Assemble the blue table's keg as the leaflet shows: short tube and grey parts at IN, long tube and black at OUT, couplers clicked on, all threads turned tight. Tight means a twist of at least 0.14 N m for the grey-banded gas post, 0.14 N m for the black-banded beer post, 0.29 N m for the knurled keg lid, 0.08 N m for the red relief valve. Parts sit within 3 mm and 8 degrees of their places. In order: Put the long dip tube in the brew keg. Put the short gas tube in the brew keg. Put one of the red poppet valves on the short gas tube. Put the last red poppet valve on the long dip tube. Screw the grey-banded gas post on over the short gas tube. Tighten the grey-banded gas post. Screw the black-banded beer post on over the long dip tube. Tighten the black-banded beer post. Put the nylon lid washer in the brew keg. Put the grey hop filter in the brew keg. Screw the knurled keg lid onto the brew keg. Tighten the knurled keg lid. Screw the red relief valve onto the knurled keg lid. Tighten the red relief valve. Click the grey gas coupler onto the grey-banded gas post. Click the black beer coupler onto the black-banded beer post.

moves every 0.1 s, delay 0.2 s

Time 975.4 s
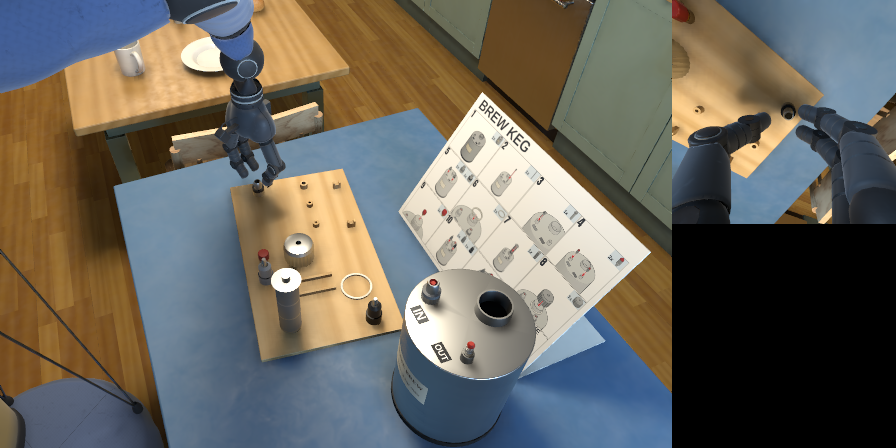C547 R461693466500600500425500566034t500471677i515528678m485528678e467546375

R497514502
R498515502
R499516501e500511506
R499514500
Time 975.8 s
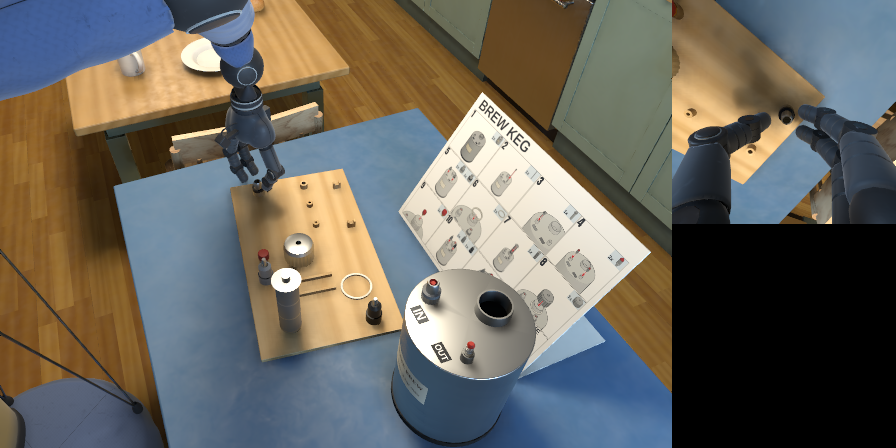C547 R460699467500600500425500566034t500471677i515528678m485528678e467551376

R498510500
R498505500
R499502500
hold
